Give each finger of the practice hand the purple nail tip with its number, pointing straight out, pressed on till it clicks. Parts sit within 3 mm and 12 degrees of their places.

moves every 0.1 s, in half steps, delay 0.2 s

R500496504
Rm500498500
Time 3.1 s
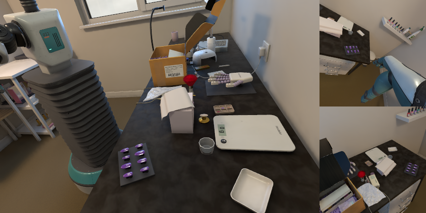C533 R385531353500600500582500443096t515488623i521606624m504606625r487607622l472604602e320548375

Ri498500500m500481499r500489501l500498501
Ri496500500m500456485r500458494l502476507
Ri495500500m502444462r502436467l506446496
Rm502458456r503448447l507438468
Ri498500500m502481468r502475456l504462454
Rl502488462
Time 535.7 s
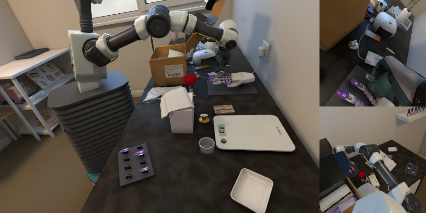C533 R566598468494596474512526596000t518538605i519552606m506545565r490542558l478541553e495521440

R496498496
hold
Ri500498500
hold
hold
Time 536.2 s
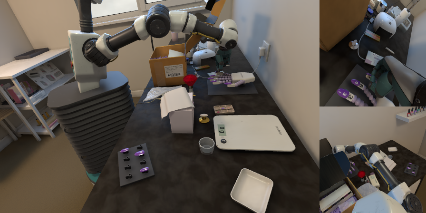C533 R566598468494596474512526596000t518539606i519552606m506545564r490543557l478541552e495520440

hold
R496498496m500500501r500499501l501500501
hold
R498498496
R498500496
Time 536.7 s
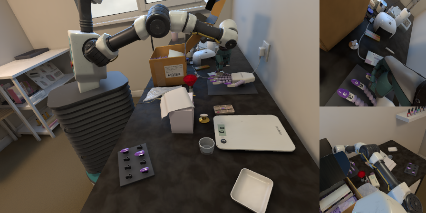C533 R566598468494596474512526596000t517539606i519552606m506545564r490543557l478541552e495520440

R498500496
Rt500504498i500497500m500500499r500501499l500500499
R498500496
hold
hold
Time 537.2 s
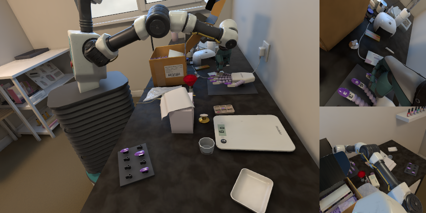C533 R566597468494596474512526596000t517539606i519551606m507545564r490542558l478541552e495521440

R498500496m500501499r500500499l500501499
R496498496
hold
R496498496
hold
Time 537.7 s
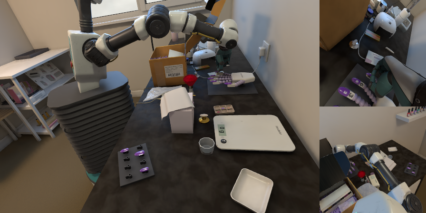C533 R566597467494596474512526596000t517539606i520551606m507545563r490543556l478542551e495520440

R496498496
R496498496t501504498
hold
hold
hold
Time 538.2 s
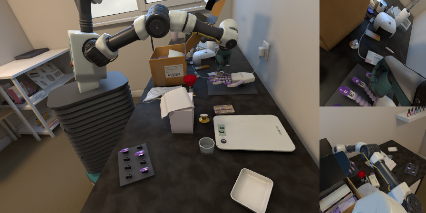C533 R566597467494596474512526596000t517540605i519551606m507546563r490543556l478542551e495520439

hold
R496496500
hold
hold
Ri501497499
hold
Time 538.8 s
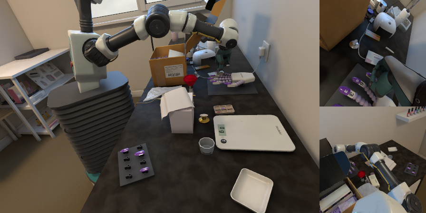C533 R566597467494596474512526596000t517540605i519551606m507546563r490543556l478542551e495520439

Rt500502499i500499500m500500499r499501499
Rt500500499i499500501m500499501r500500501l501499501
Rm500499503r500499502l501499502
R498496500m500499504r500499503l501499503
R498494500t500501500r500499503
